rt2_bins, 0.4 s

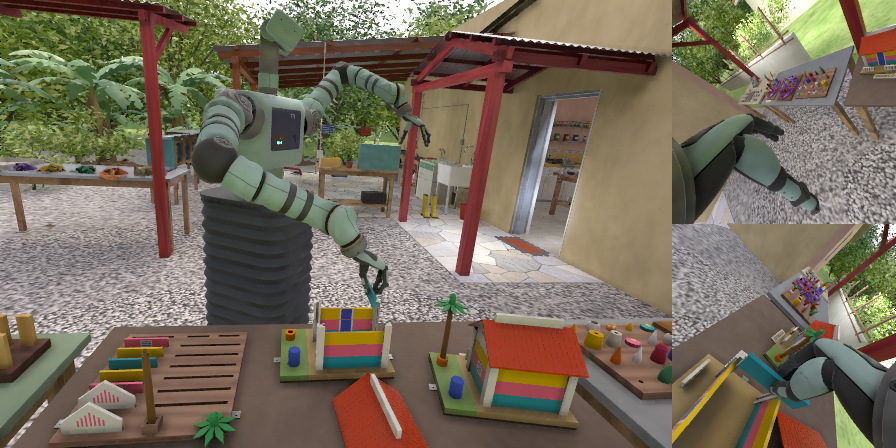R 485 -281 894, -1 0 -100, 92 40 -1, 2, tips 12 32 105, 18 46 106, 3 48 105. L 435 354 1231, 0 0 -100, -100 0 0, 81, tips 13 10 103, 18 -89 104, 3 -90 105. Base. Camera 679 -1042 1280, -35 90 -27, 92 38 6

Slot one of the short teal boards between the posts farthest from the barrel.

0 150 137 109 128 127 145 255 128 128 128 128 128 128 128 128 128 128 128 128 128 128 128 0 128 128 128 128 128 128 128 128 128 128 128 128
